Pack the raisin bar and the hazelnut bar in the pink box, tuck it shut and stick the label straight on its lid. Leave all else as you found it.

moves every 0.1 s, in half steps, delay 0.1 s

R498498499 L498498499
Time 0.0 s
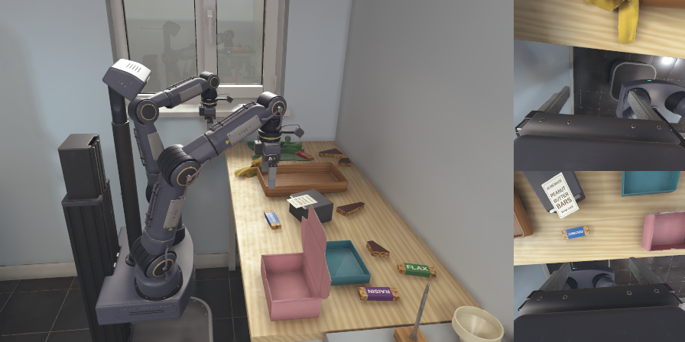C525 R514629516500600500515500401110e453603480 L453640645500600500515500401110e398600593

R498496499 L498496499
R498490499e500490500 L498490499e500490500
R498480499e500478500 L498480499e500480500
R498470499e499470498 L498470499e500470500
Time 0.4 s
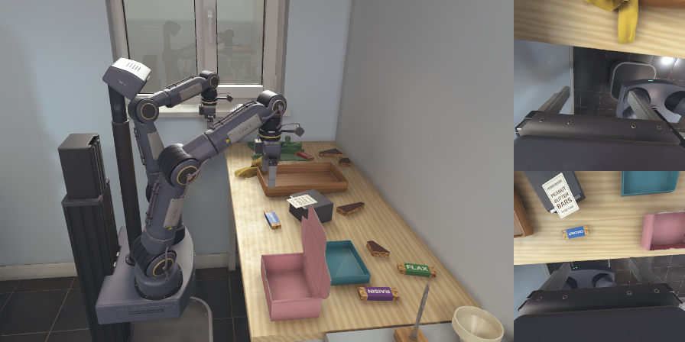C525 R514628516500600500515500401110e453603480 L453639645499600500515500401110e398599593

R498462499e500464500 L498462499e500464500
R499452498e503460503 L500454500e501460502
R498450501e500458508 L498450501e501460504
R498454501e498458507 L498452499e501460502
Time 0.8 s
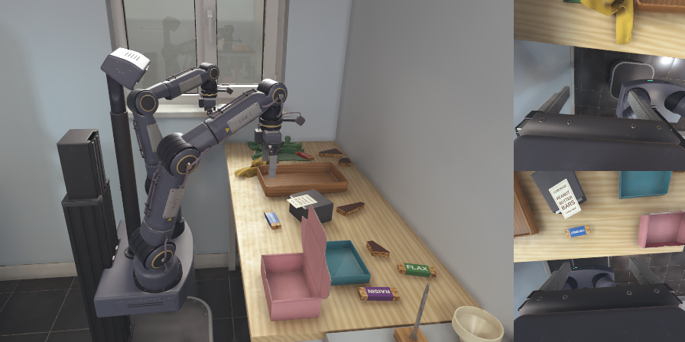C525 R514618516500600500515500401110e453595480 L453629645499600500515500401110e398592594

R498456499e498458501 L498456499e500458500
R498456499e499458502 L498456499e500458500
R498454499e497456503 L498454499e500456500
R498454499e499456502 L498456499e500458500
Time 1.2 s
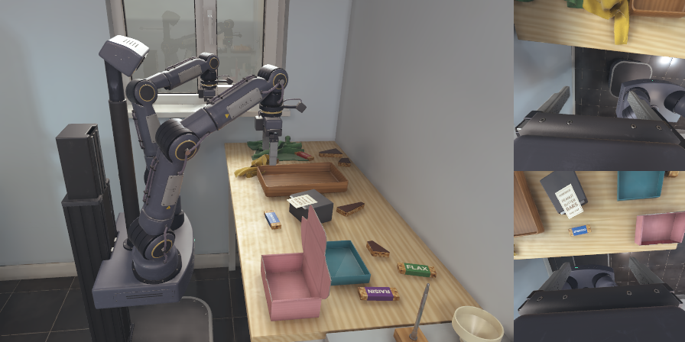C525 R514609516500600500515500401110e453586481 L453620645499600500515500401110e398583594

R499454498e500456500 L499454498e500456500
R498456499e499456498 L498454499e500456500
R498456499e500458500 L498454501e500458500
R498456499e503458495 L498458499e500458500
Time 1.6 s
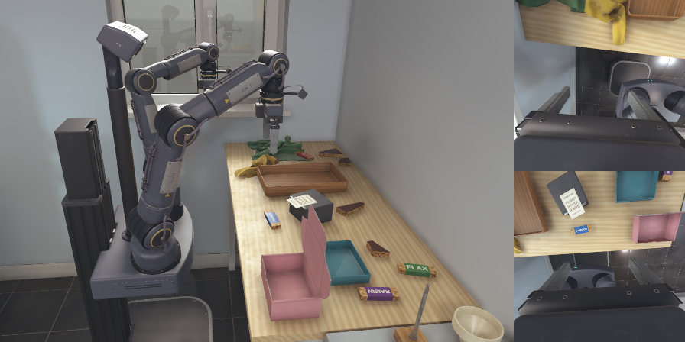C525 R514600516500600500515500401110e453576482 L453611645499600500515500401110e398573594

R498456499e503458497 L498458499e499456498
R498456499e500458500 L498456499e499458498
R498456499e499458502 L498454499e500458500
R498458499e500458500 L498458499e500458500
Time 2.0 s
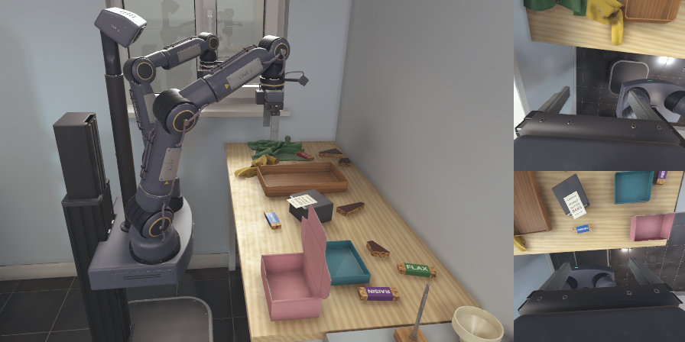C525 R514590516500600500515500401110e453567481 L453601645499600500515500401110e398563594

R498458499e503458497 L498458499e500458500
R498456499e500458500 L498456499e500458500
R498456499e499458502 L498456499e500458500
R498454501e499456502 L498454499e500458500
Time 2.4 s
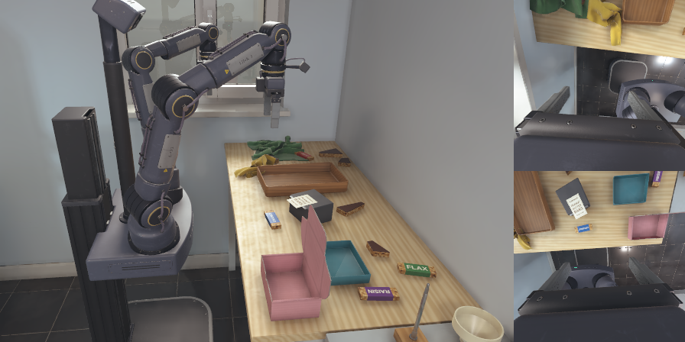C525 R514581516500600500515500401110e453558481 L453591645499600500515500401110e398554594

R498456499e503458497 L498458499e500456500
R498458499e504458493 L498458499e500456500
R499462496e502460493 L498462499e501458498
R498468499e498458494 L498468499e501458496
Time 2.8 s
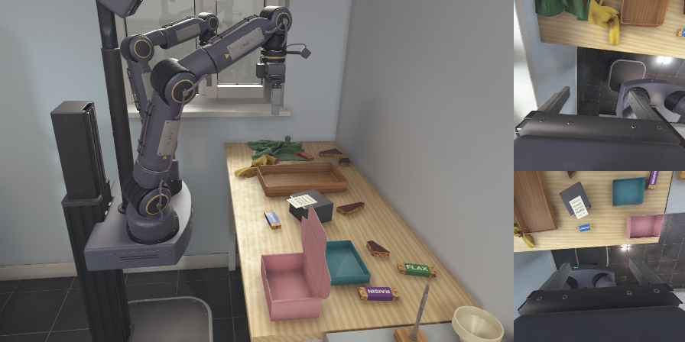C525 R514571516500600500515500401110e453548481 L453582645499600500515500401110e398545594

R498478499e496470495 L498480499e499472498
R498488499e499486498 L498488499e500486500
hold
hold
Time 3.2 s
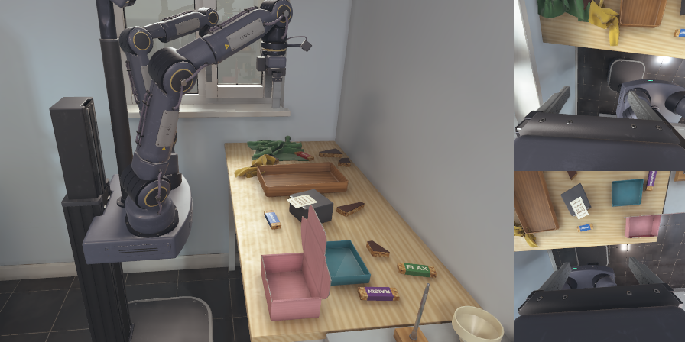C525 R514568516500600500515500401110e453542480 L453579645499600500515500401110e398539593

hold
hold
B499504497
B497513490
B495526480
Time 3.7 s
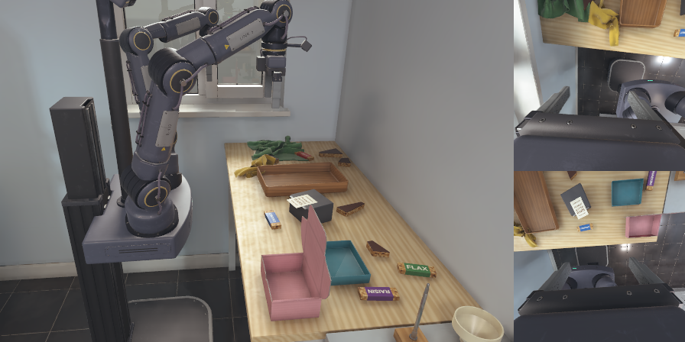C525 R514568516500600500515500401110e453542480 L453579646499600500515500401110e398539594

B493539470
B491549462
B490555457
B490560453
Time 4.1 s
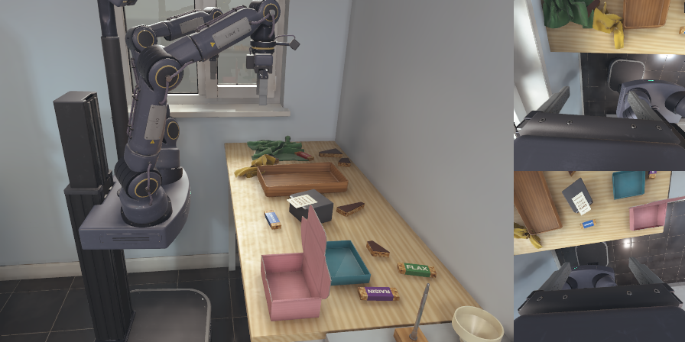C525 R505568524500600500505500400110e443542491 L458579658499600500505500400110e398539609

B490562452
B490559454
B490554458
B492546464
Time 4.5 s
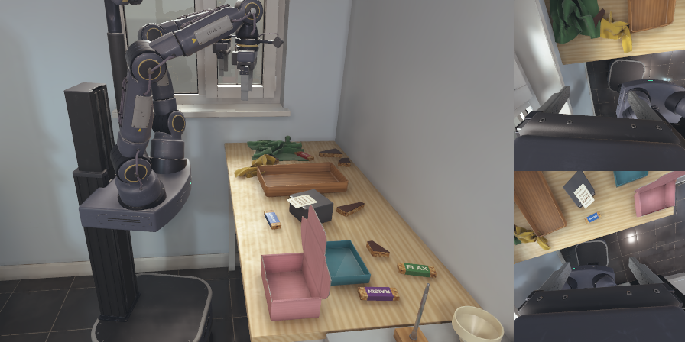C525 R495568535500600500491500400110e428542512 L467579675499600500491500400110e400539635

B494536471
B495524481
B497512491
hold
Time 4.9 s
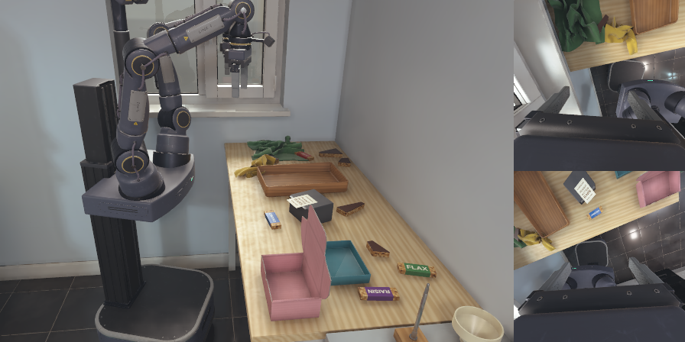C525 R490568542500600500483500401110e421542525 L473579684499600500483500401110e404539650

hold
hold
hold
R497498503
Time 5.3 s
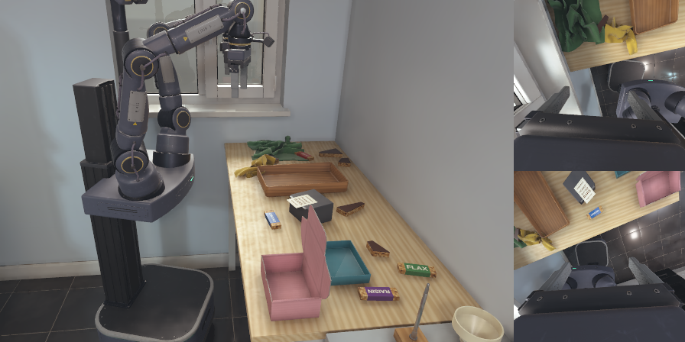C525 R490568541500600500483500401110e420542526 L473579683499600500483500401110e404539651

hold
hold
L519518500499504498460
L543540504498510494460
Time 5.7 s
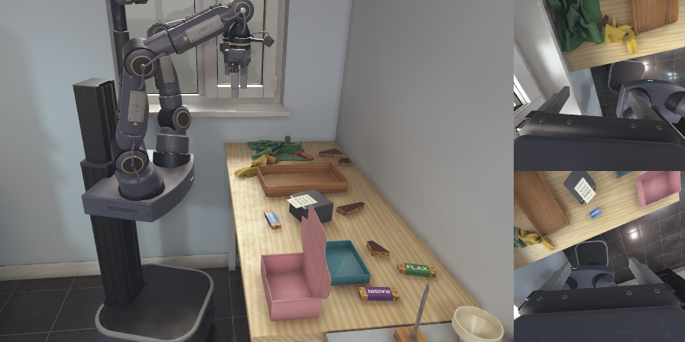C525 R490568541500600500483500401110e420542526 L473579683500600500483500401110e404539651

L562558506496514493460
L575568506496518493500
L580572507496518493460
L581574506495518491468
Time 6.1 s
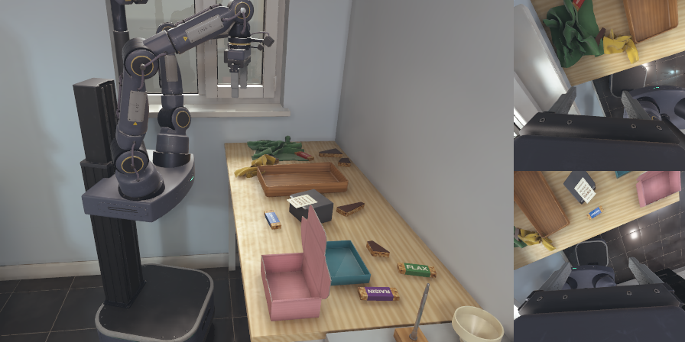C525 R490568541500600500483500401110e420542526 L485590684503600497474498404086e410539660

L581574506496518489500
L581572506497518490500
L581572506495518491500
L581570506495518491500
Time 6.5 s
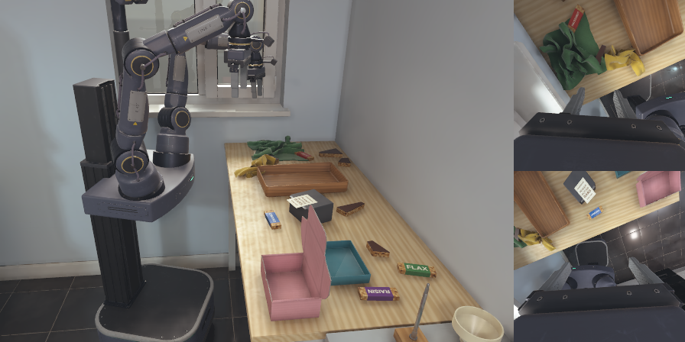C525 R490568541500600500483500401110e420542526 L506609686508599493459497409054e422544672

L581572504497518490500
L581572506496518489500
L580570507495518489500e568554550
L578570508495518491500e569560548
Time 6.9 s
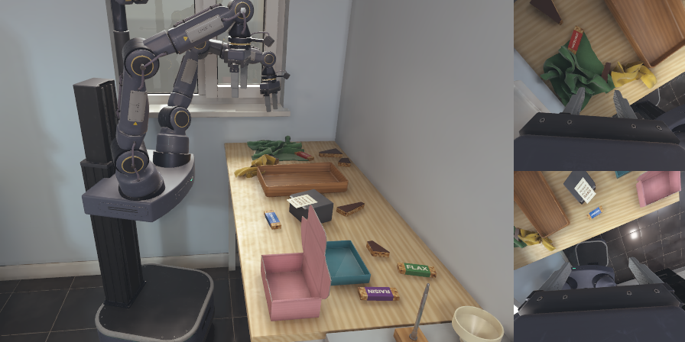C525 R490568541500600500483500401110e420542526 L524625687513598487447496415054e437552684

L580572507497518490500e571564539
L579570505497518490500e570566531
L579570505497516490500
L580570507497516490500
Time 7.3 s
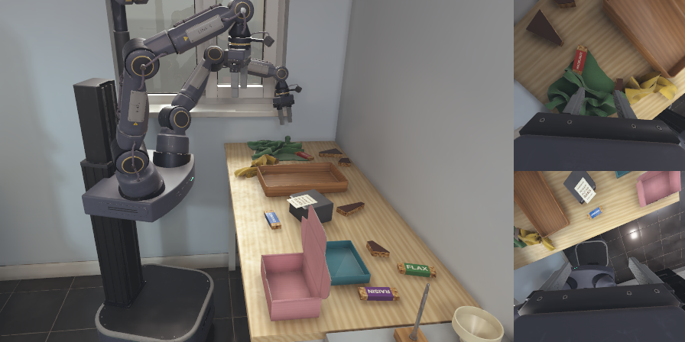C525 R490568541500600500483500401110e420542526 L541641688517597482436497423054e453566693

L580570507497518490500
L578570508497518490500
L568578504497516490500
L554582504498512492500
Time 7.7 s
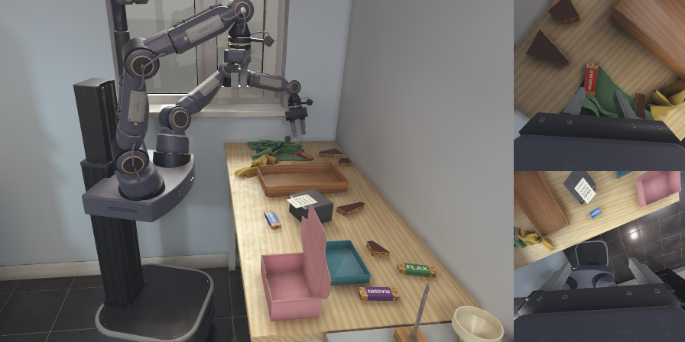C525 R490568541500600500483500401110e420542526 L559657690520595476426499433054e468584695

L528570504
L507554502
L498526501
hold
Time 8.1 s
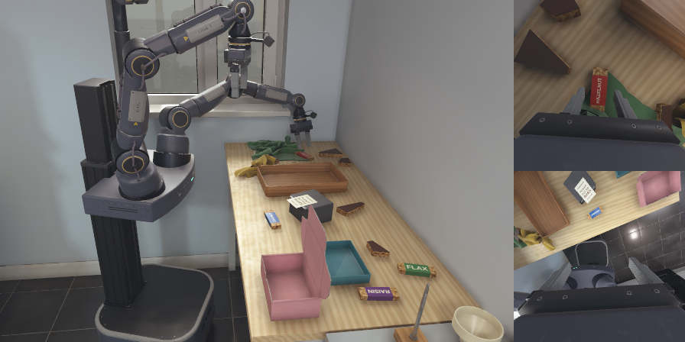C525 R490568541500600500483500401110e420542526 L564670690521595475423499436054e476596694

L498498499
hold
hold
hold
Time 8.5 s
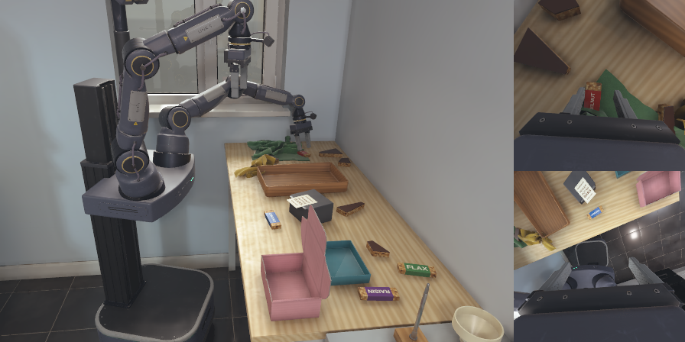C525 R490568541500600500483500401110e420542526 L564672690521595475424500435054e476597695

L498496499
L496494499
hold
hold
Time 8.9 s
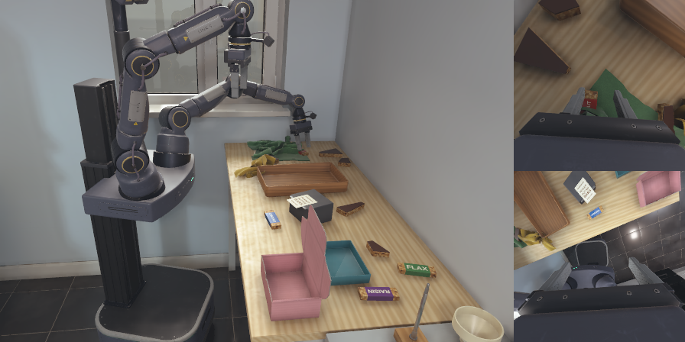C525 R490568541500600500483500401110e420542526 L564671690521595475424500435054e476597695

hold
L489502520509502508500
L481506546517504514500
L478508559522504518500
L476512558522504518500
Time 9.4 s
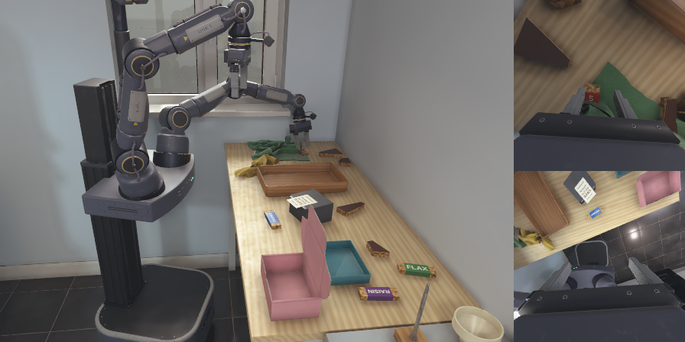C525 R490568541500600500483500401110e420542526 L562672695516597480423500436054e477597694

L482522537516502512500
L490530516
L496534501502500501500
L498528501
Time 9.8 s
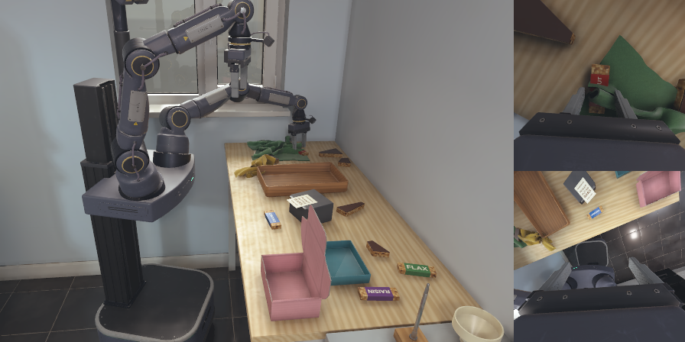C525 R490568541500600500483500401110e420542526 L559677703507599491422500438054e480601691

L498516499
hold
hold
L499496498500500500479
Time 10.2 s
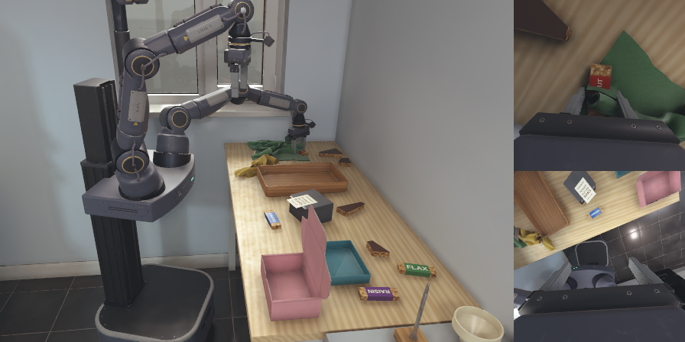C525 R490568541500600500483500401110e420542526 L559681704506599492422500438054e481603691

hold
hold
hold
hold
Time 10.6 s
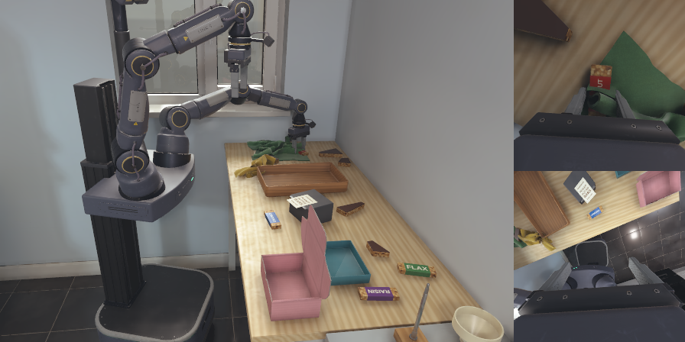C525 R490568541500600500483500401110e420542526 L559681704506599492422500438043e481603691

L498498499500500500496
hold
hold
R509514483509504489460 L498470499
R522530464520508475460 L498438499
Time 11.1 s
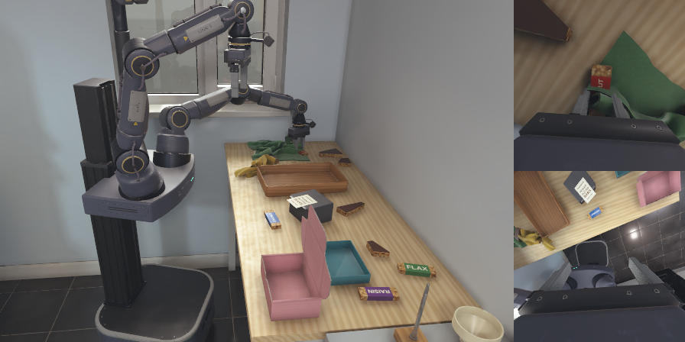C525 R490568541501600501483501401110e420542526 L559681704506599491422499438034e481603691

R530542443529512464460 L496410495
R537548436533514458500 L495400489500502500500
R542552431533516458500 L493408464500506500500e485454492
R543552428530516461460 L488428435500512500500
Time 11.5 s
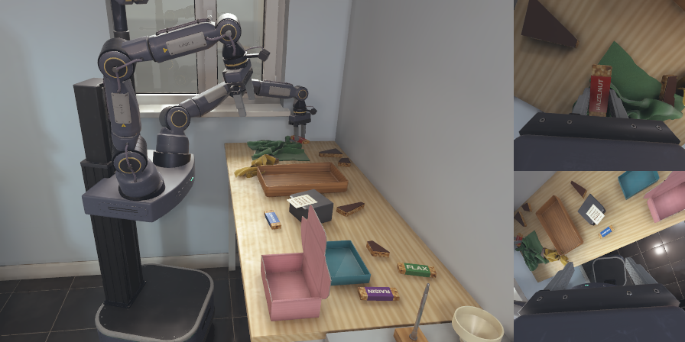C525 R497576531523596518478523405097e407542517 L559665703506599492421500438034e479595690

R540554425522518468471 L484450413500516500500
R539558421513520479500 L482462401500516500500
R536558420501520496500 L482470399500516500500
R532560419492520509500 L482472399500518500500
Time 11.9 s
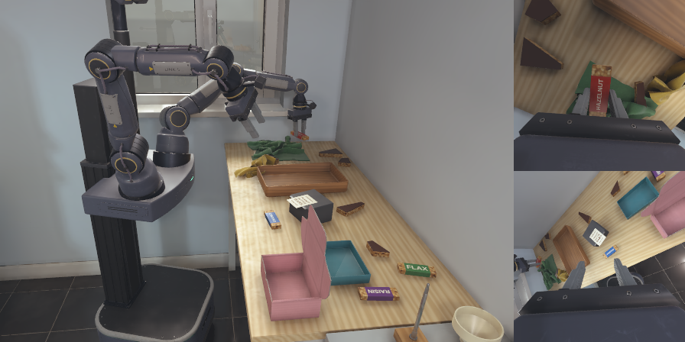C525 R506588516546584528474543414054e401542514 L556653686506599491415500447034e475583687

R529562416483522520500 L483472396498518501500
R524564415476522530500 L482470399498518501500
R525564417472524538500 L481470397500518500500
R522560420472524540500 L481470397500518500500e504484472
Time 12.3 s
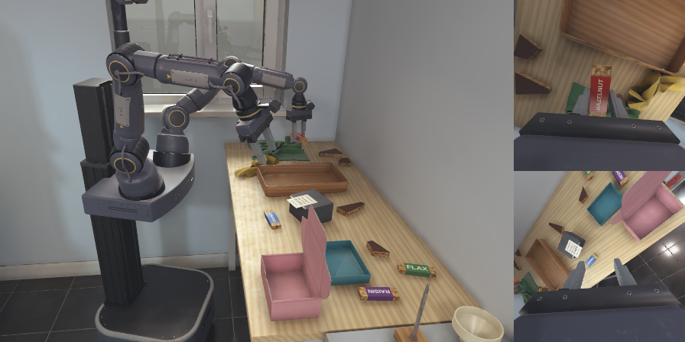C525 R512602498537592512456529415054e415544514 L553647664504599490409500458034e473575682

R514544437476518532500 L480470400500518500500
R509530455482512522500 L477470398498518501500
R502512479490506509500 L472470402498516501500
R498504494497502503500 L469472405500516500500
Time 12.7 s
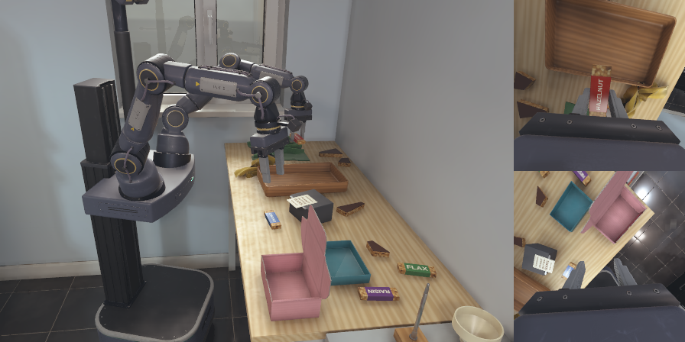C525 R517613484513599491440501420054e434550516 L548640639503599490404500472034e474571675

L464470404500518500500
L462472403500518500500
L458476404500518500500
L454480405498518501500e510494470
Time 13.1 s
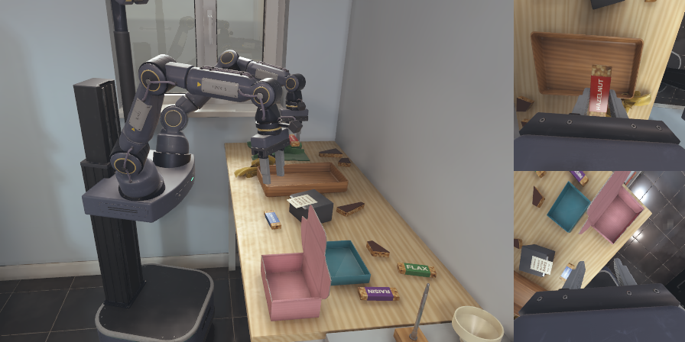C525 R517613483512599491440500420054e435551516 L540635618502599490401500485034e474567668

L452492410498518501500e510498472
L448506407500520500500e513500467
L446522414500520500500
L443534417498518501500
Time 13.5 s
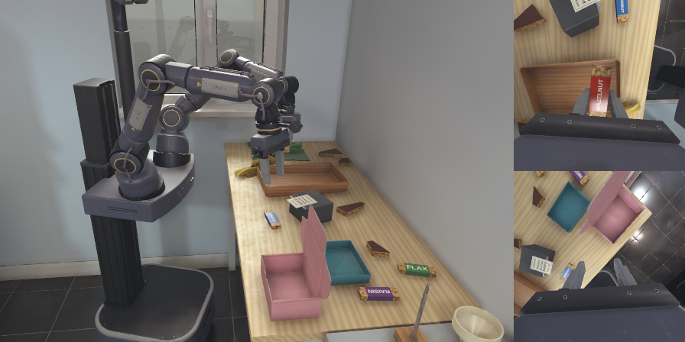C525 R517613483512599491440500420054e436551516 L531634601500599490400500497034e475566661

L444546427498516501500
L443554430500518500500
L443556432500518500500
L447552435500516500500
